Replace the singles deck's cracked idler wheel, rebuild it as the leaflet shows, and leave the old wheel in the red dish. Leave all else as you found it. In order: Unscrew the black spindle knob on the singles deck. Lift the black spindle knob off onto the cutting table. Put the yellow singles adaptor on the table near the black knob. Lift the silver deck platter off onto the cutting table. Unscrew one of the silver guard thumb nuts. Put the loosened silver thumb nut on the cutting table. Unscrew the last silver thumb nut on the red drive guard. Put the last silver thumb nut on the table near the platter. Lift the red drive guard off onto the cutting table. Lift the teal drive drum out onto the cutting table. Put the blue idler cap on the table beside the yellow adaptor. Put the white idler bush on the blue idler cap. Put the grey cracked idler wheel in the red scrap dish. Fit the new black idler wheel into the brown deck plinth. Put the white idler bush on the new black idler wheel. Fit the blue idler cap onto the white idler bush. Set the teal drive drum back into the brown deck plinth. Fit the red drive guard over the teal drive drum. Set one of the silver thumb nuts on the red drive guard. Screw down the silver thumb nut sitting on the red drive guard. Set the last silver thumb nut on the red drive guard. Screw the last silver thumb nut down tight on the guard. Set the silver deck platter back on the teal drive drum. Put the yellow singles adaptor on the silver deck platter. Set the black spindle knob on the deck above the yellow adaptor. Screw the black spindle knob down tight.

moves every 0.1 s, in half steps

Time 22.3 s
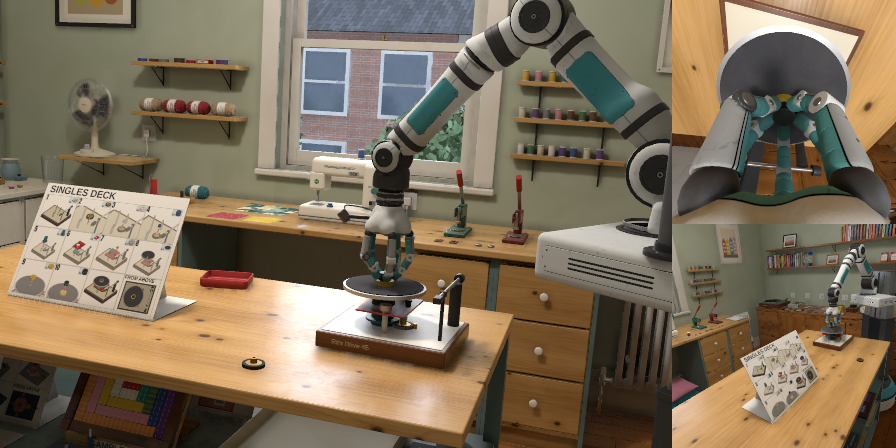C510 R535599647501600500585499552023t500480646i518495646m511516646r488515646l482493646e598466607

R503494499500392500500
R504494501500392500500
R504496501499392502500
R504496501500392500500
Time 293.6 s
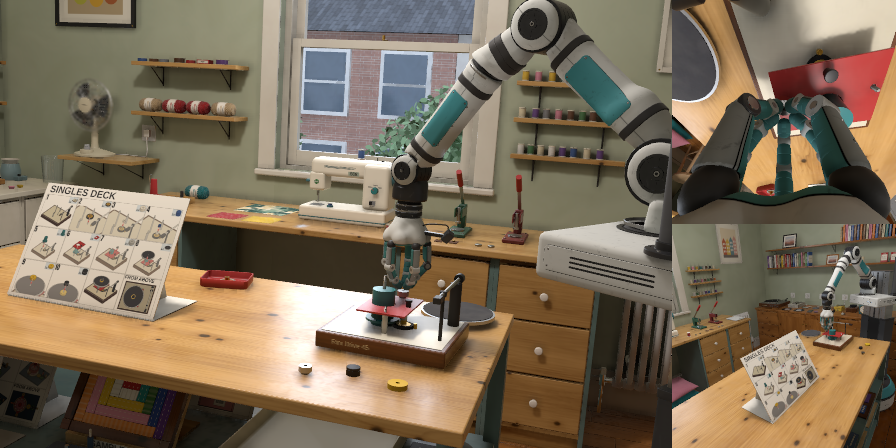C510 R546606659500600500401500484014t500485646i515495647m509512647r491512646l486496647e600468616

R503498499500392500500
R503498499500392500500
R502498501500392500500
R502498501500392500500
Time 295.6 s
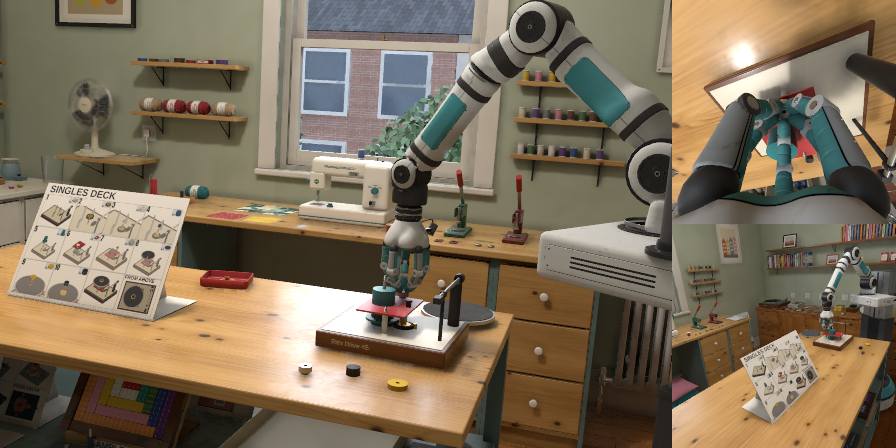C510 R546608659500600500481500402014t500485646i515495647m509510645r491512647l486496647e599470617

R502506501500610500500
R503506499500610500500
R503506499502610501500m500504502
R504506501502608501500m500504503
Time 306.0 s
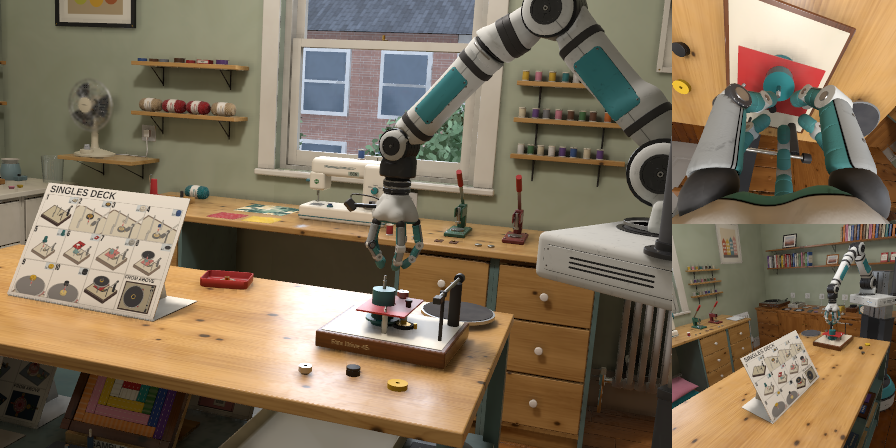C510 R538593648500600500587500549038t500473647i525492646m516522646r484521646l475492646e602462607

R471496457500392500500
R470498458500392500500
R470500458500392500500
R471502457498392499500
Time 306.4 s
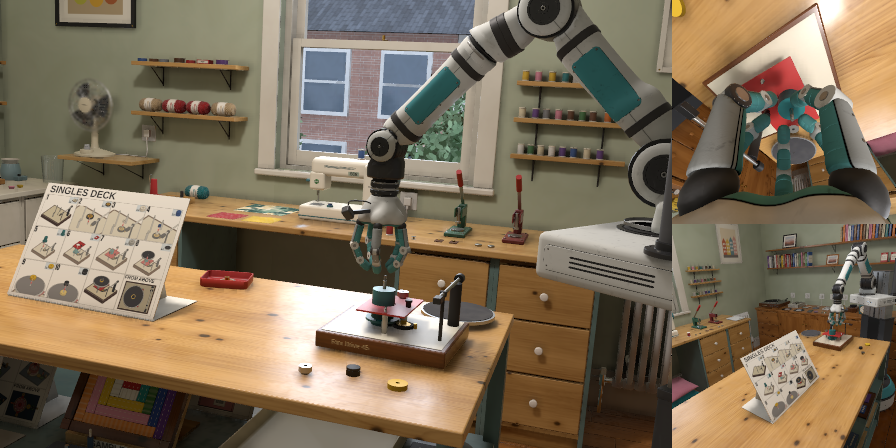C510 R530593638500600501515499599038t500473647i525492646m516522646r484521646l475492646e599463603

R470504456497394501500
R468504457499394502500
R470506458499392502500
R471506457500392500500
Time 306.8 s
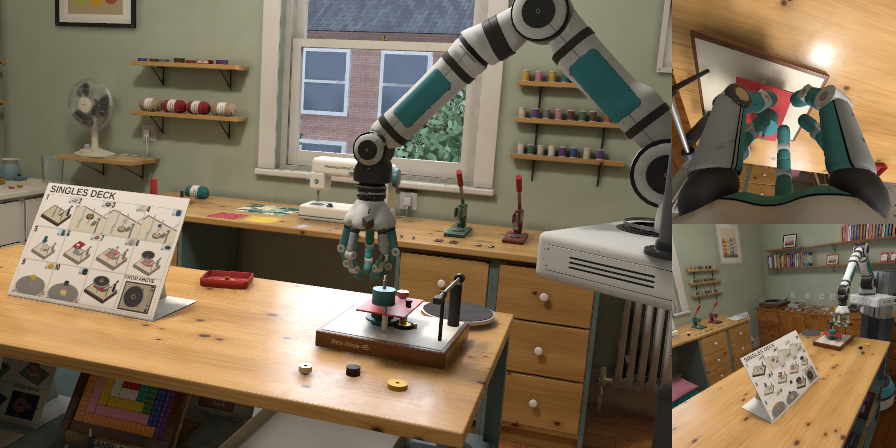C510 R523594629500600500439500580038t500473647i525492646m516522646r484521646l475492646e595464600

R470506458500392500500
R468506457499392502500
R471510457499394502500
R470510458500394500500
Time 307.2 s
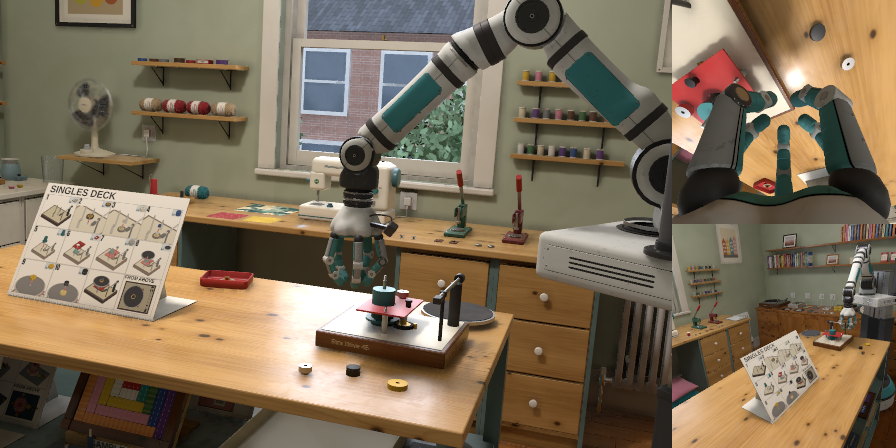C510 R516596619500600500401500512038t500473647i525492646m516522646r484521646l475492646e591467596

R470510458500392500500
R470512456500392500500
R471512457499392502500
R471514457499392502500
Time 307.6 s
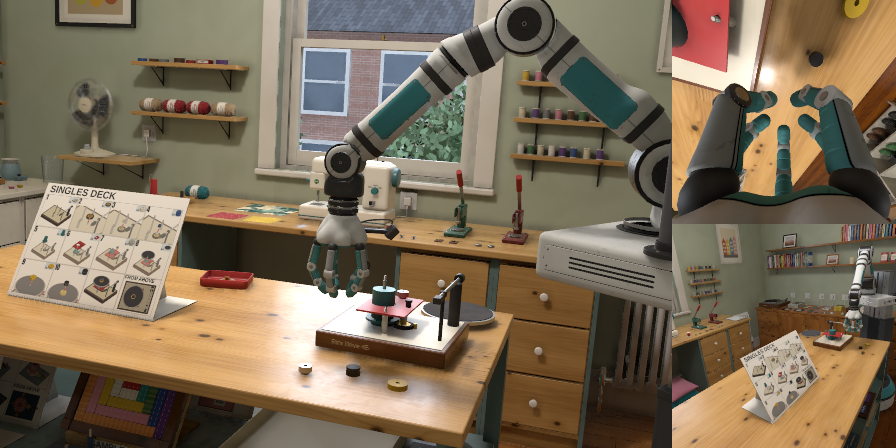C510 R509599610500600500422500437038t500473647i525492646m516522646r484521646l475492646e586471593

R470516458500394500500
R468518457500394500500
R468518457499392502500
R471520457499392502500
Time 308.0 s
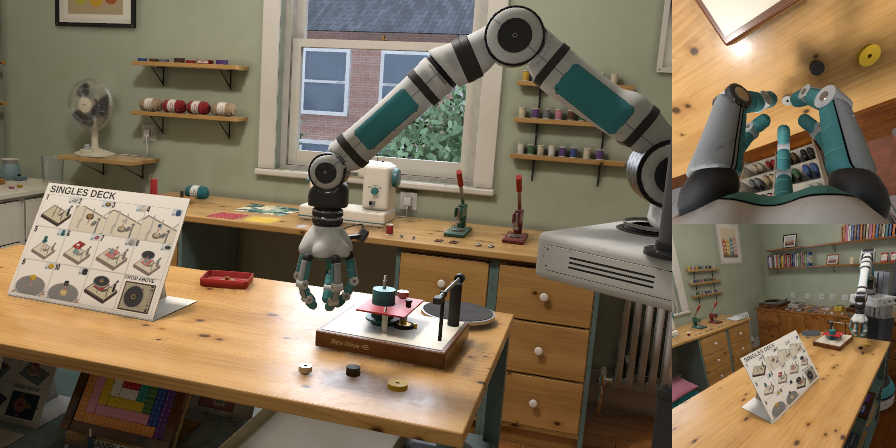C510 R502604601500600500491500400038t500473647i525492646m516522646r484521646l475492646e581476589

R471524457499394502500
R472532459500400500500
R476538467502416501500
R489544481501448503500
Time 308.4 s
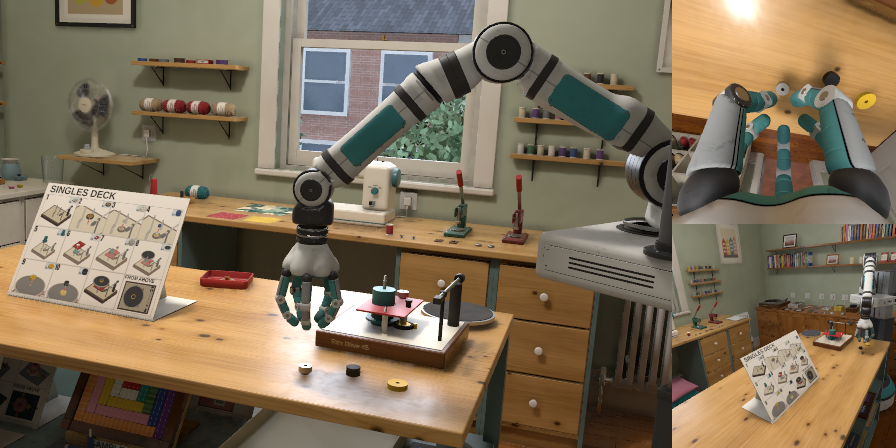C510 R496610594501600500551500414038t500473647i525492646m516522646r484521646l475492646e575483585

R498540492499478502500
R501522498499494502500
hold
hold
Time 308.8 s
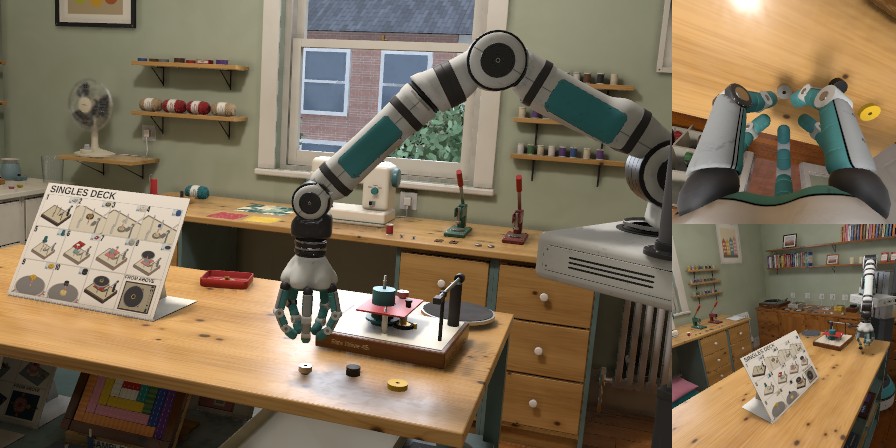C510 R495616593500600500560500420038t500473647i525492646m516522646r484521646l475492646e573487585

hold
hold
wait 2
R503514499
R503534499
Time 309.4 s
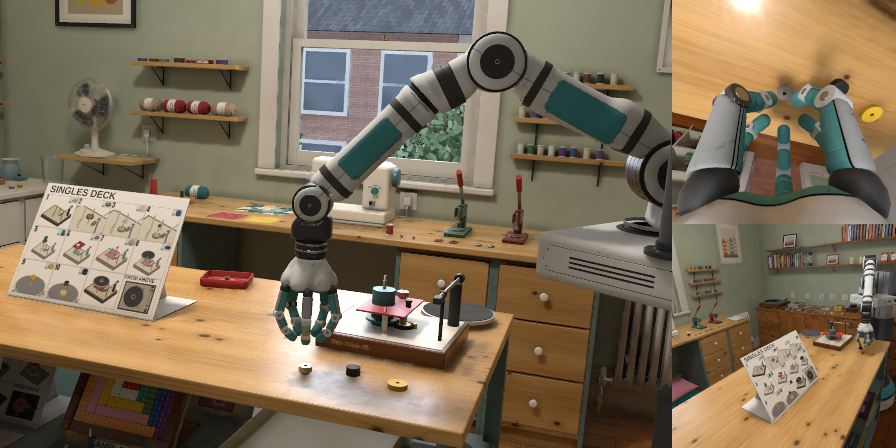C510 R495618593500600500559500420038t500473647i525492646m516522646r484521646l475492646e573487585

R504552501
R503558499
R503552499
R503538499
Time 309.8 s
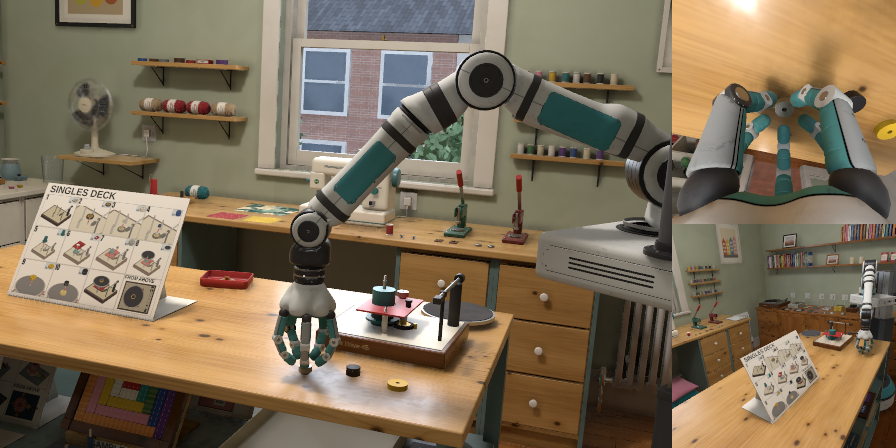C510 R495629592500600500559500420038t500473647i525492646m516522646r484521646l475492646e569495585

R504524501
R503514499
R503506499
hold
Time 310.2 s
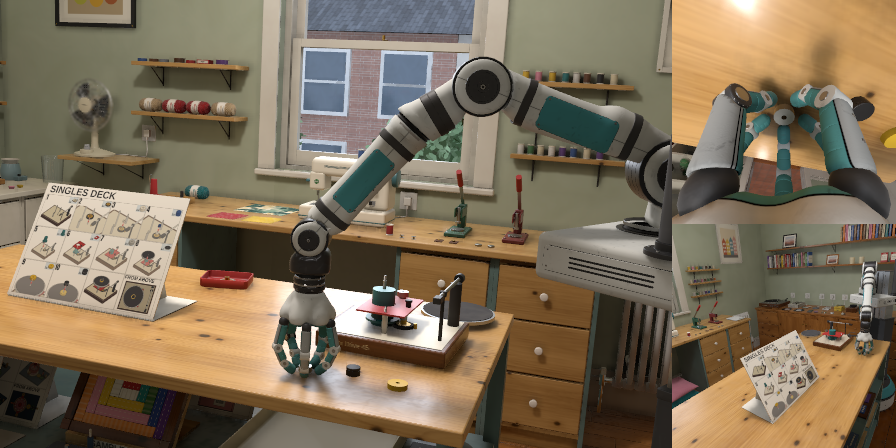C510 R496633592500600500559500420038t500473647i525492646m516522646r484521646l475492646e568498585

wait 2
Rt500503500i498501500m499498500r502498500l503500500
Rt500507500i494502500m497495500r504495500l506501500
Rt500510500i491503500m495493500r506493500l509503500
Rt500505500i496502500m494492500r503496500l504502500
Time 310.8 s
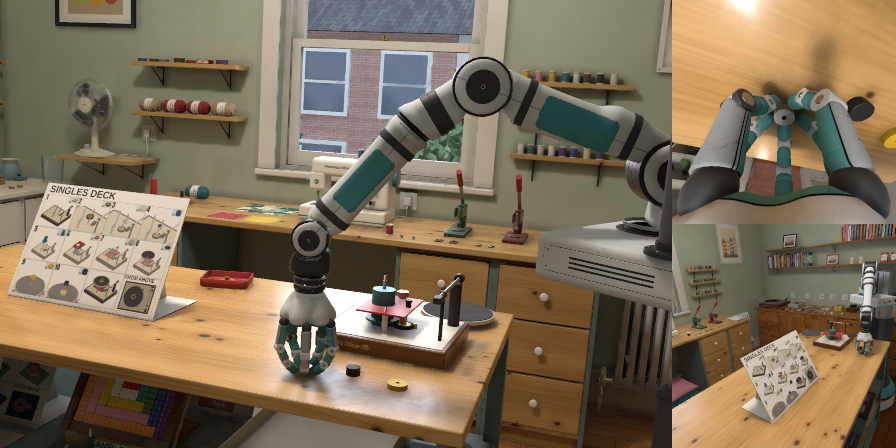C510 R496633592500600500559500420025t500480647i519493647m513517646r488517647l481494647e568498585

Rt500505500i495502500m497497500r503496500l505502500
Rt500502499i499501499m500499499r501498499l501500499
Rt500507497i492503496m496494496r506492496l508502496
Rt500511494i486505492m492488492r510487491l514504492
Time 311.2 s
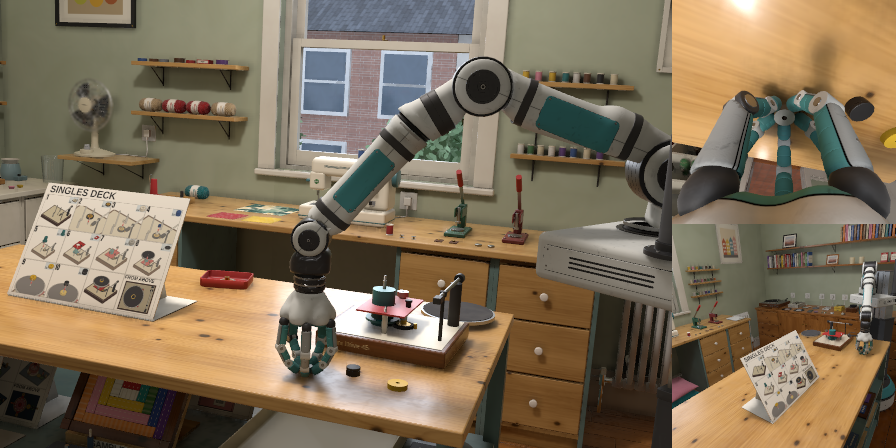C510 R496633593500600500559500420023t500481647i518494646m512516646r488516647l483494646e568498585

Rt500514492i483505490m489485490r512484488l517505490
Rr511484489
hold
Rr509484490l515505492
Rm491486491
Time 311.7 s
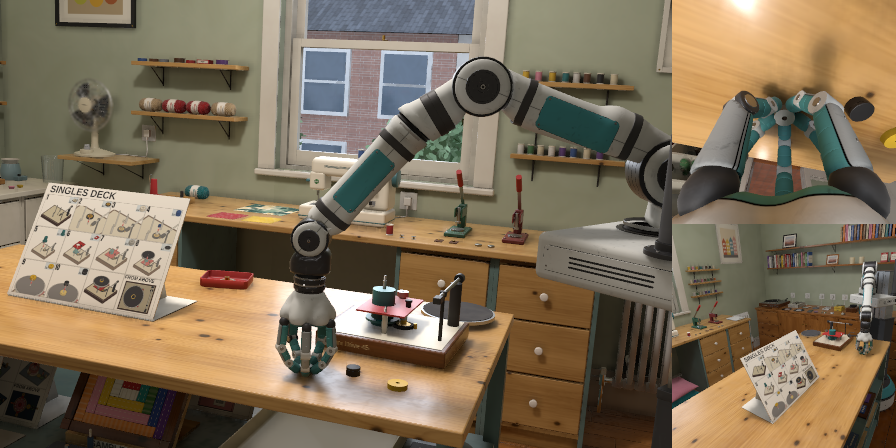C510 R496633592500600500559500420021t500482646i517494646m511515646r490516646l483495645e568498585

hold
hold
R503480499
R507462504
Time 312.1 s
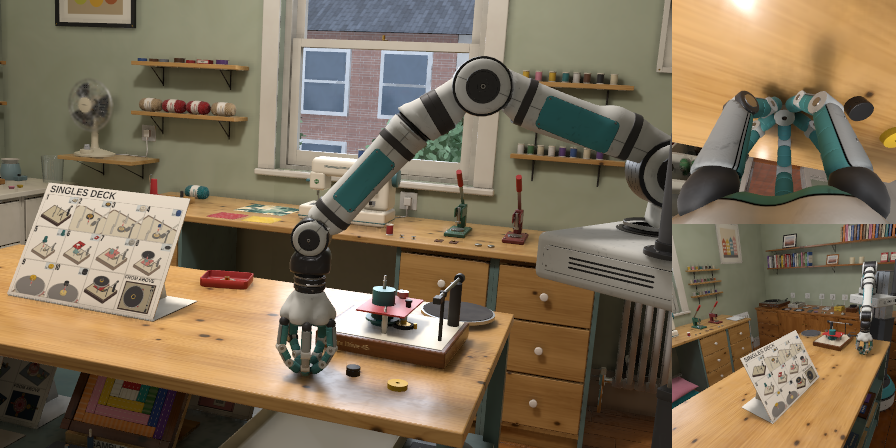C510 R496632592500600500559500420021t500482646i517494646m511515646r489516646l483495646e568497585

R521444516
R538436533
R553432547
R563434557
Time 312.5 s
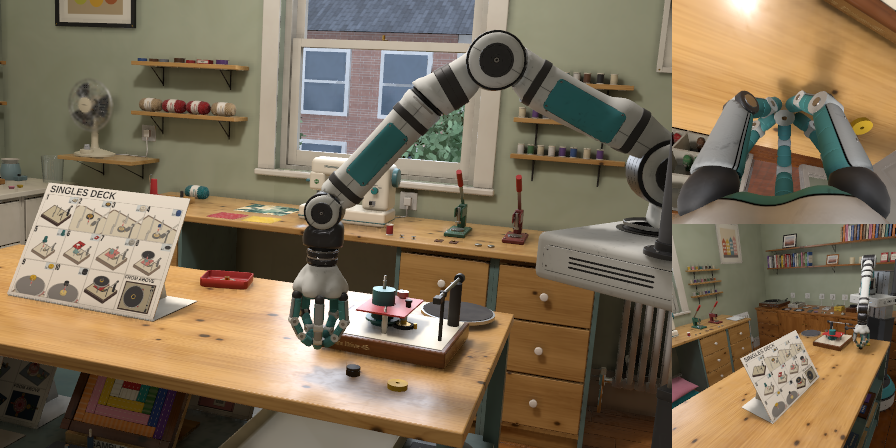C510 R502620599499600500559500419021t500482646i517494646m511515646r489516646l483495646e575485588

R567440562
R569444565
R571450567
R573454568
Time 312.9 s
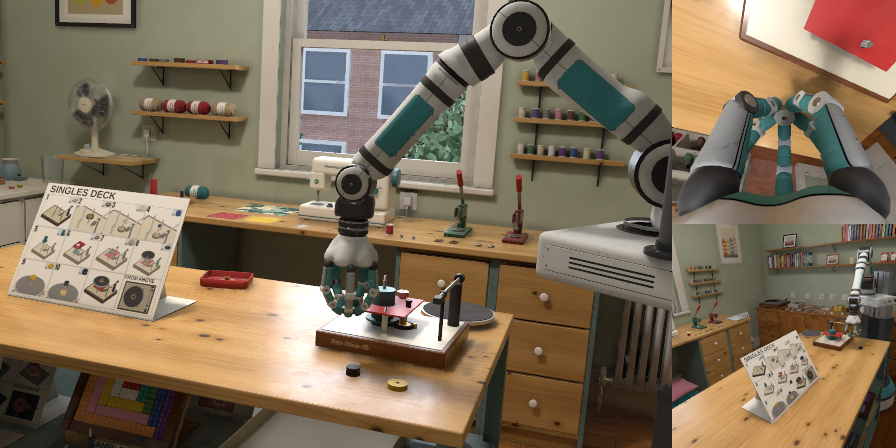C510 R517608613499600500559500419021t500482646i517494646m511515646r489516646l483495646e586472594

R574460569
R574468566
R565486558
R549504545
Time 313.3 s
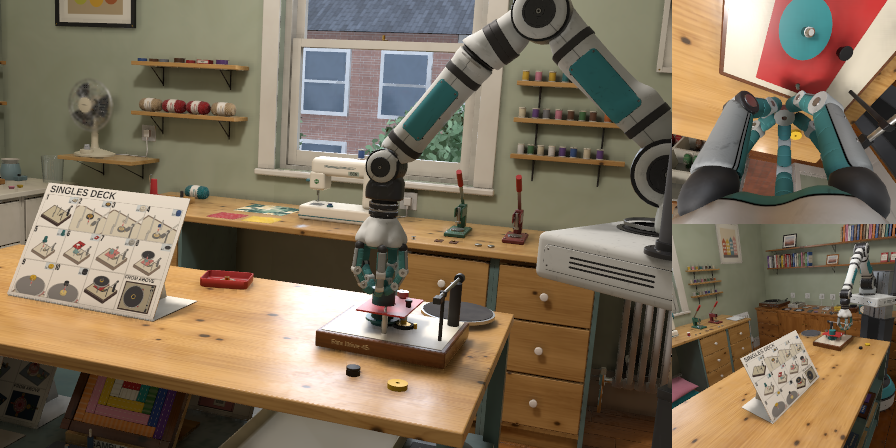C510 R531602627499600500559500420021t500482646i517494646m511515646r489516646l483495646e596464600

R528522526i485506491r508483490l514506491
R512532508
R504522501
hold
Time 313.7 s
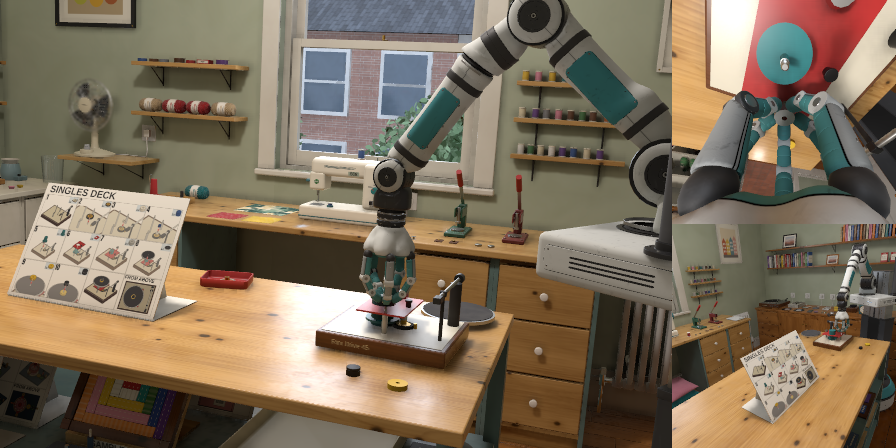C510 R535607630500600500559500420021t500482646i517494646m511515646r489515646l483495646e595466603

hold
hold
hold
R501500498
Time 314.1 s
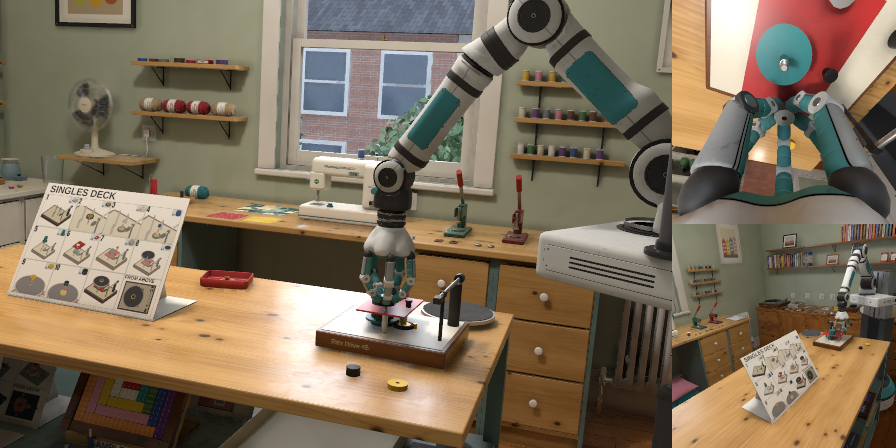C510 R535607630500600500559500420021t500482646i517494646m511515646r489515646l483495646e595466603

R501502498
R503506499
R503508499
R503508499
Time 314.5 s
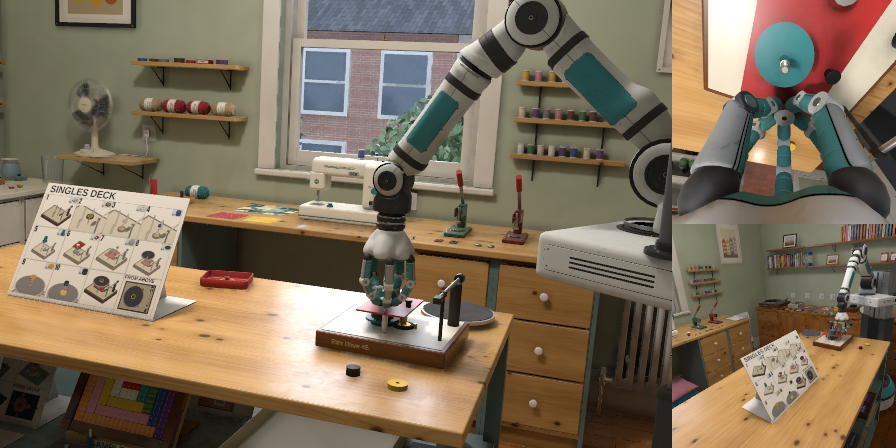C510 R535609630500600500559500420021t500482646i517494646m511515646r489515646l483495646e594467603

R503508499
R503510499
R503510499
hold
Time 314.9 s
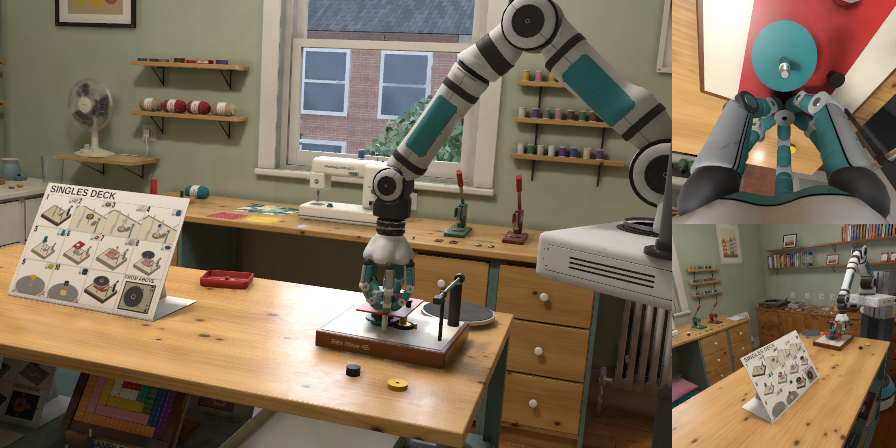C510 R535611630500600500559500420021t500482646i517494646m511515646r489515646l484495645e592468604

hold
Rt500510495i488504494m494489493r507487492l511504494
Rt500503498i496501498m498496498r502496498l504502498
Rt500499500i501500500m500501500r500501500l499500500
hold
Rt500499500m500501500r499500500
Ri501500500m501500500r499500500l499500500
Rt500497500i503499500m502502500r498502500l497499500
Rt500493500i507498500m504505500r496505500l493498500
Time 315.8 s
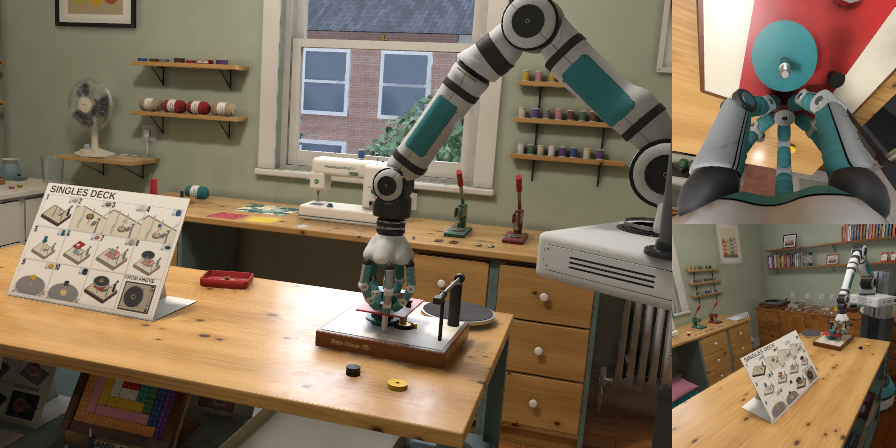C510 R535611630500600500559500420027t500479647i520494646m513518646r487518647l481494646e592468604

Rt500494500m504505500
Ri504499500m502503500r498503500
R503496499l498499501
R503488499
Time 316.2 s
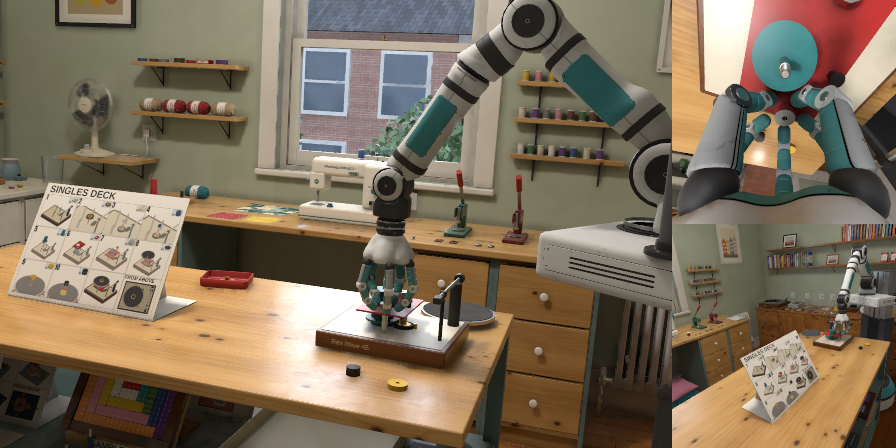C510 R535611630500600500559500420038t500474647i525492646m516522646r484522647l475492646e592468604

R503478499
R503474499
R504476501
R504484501
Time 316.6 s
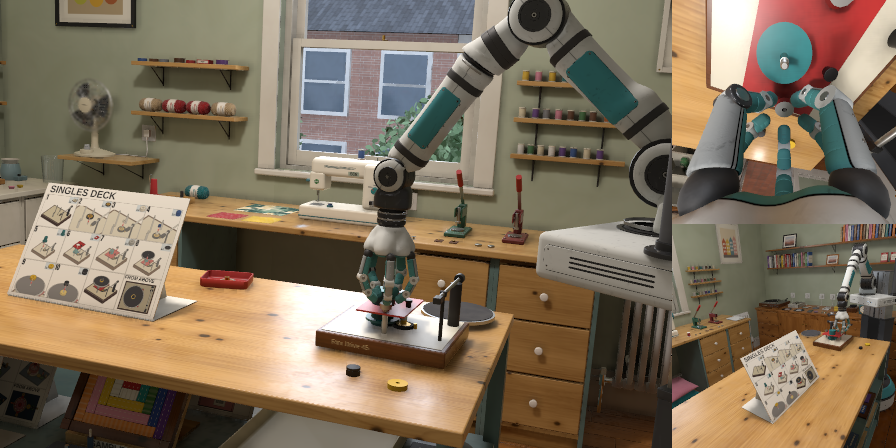C510 R535606630500600500559500420038t500474647i525492646m516522646r484522647l475492647e595466602

hold
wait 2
Rt500504500i498500501m498498501r502497500l503501500
Rt500507500i494502501m496495501r504494500l507502500
Rt500510500i491503500m495492500r506491500l510503500
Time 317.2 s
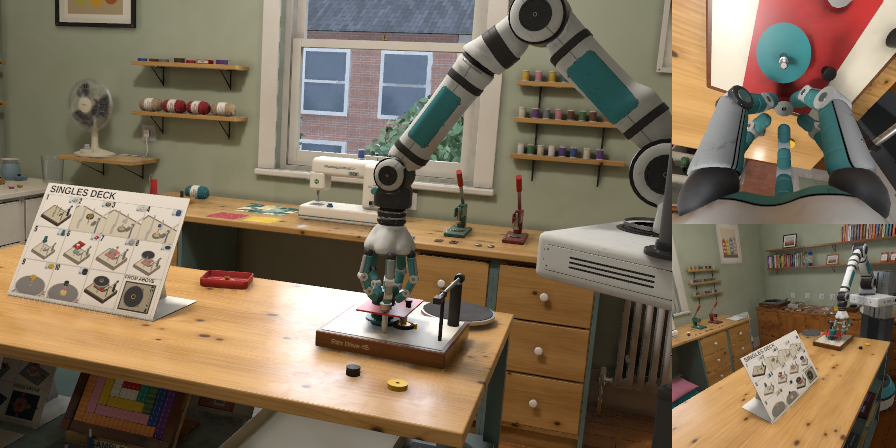C510 R535606630500600500559500420032t500477647i524492647m514520647r486520647l477493647e595466602

Rt500505500i494502500m497495500r503495500l505502500
Rt500505499i494502499m496494499r504495499l506502499
Ri496501498m497496498r503496498l504501498
Rt500507497i491503495m494492495r506492495l509503495
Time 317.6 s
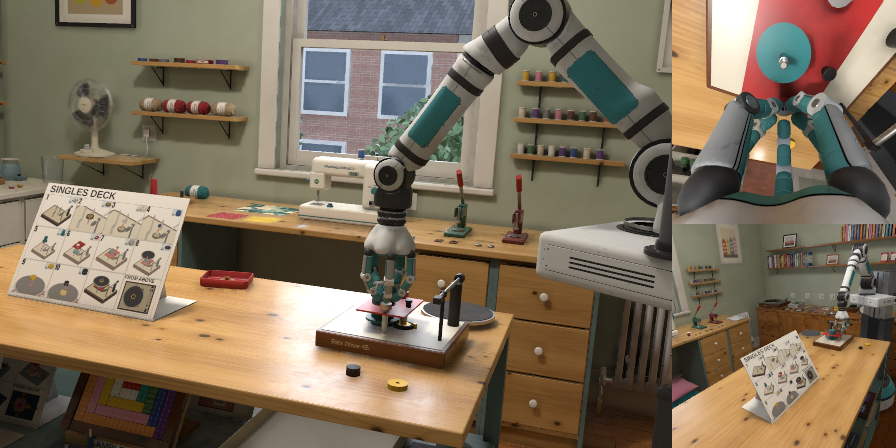C510 R535606630500600500559500420018t500483646i517495647m510514647r490514647l484495647e595466602

Rt500501500i498501500m499498500r501499500l502500500
Rt500502499i496501498m497496498r503497498l504501498
Rt500498501i504499502m502503502r498502502l497499502
Rt500499500i501500500m499500500r500500501l499500500
Rt500504498i494502497m496495497r504495497l505502497
Rt500499501i501499501m501501501r500500501l499500501
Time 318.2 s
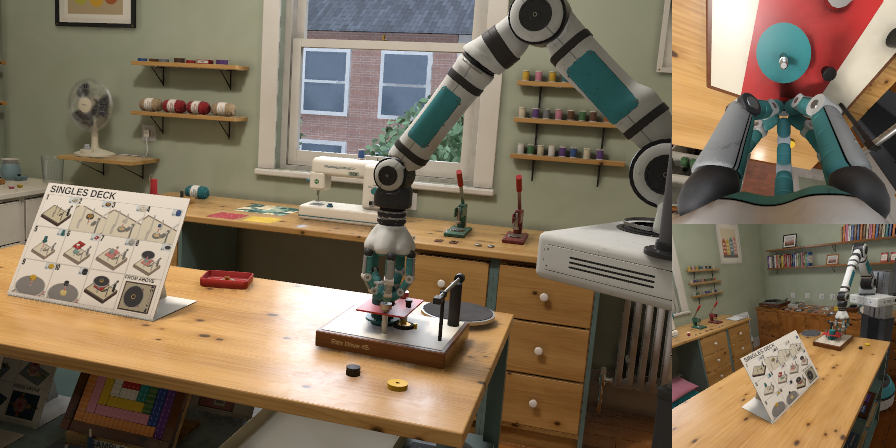C510 R535606630500600500559500420010t500486645i513496645m507510645r493510646l488496645e595466602

Rt500503499i496501498m497496498r503496497l505502498
Rt500503499i497501498m497496498r503496497
R503498499500486500500t500499501i502500502m501502501r498502501l498500502
R503498499500464500500m502503502r498503502l497499502
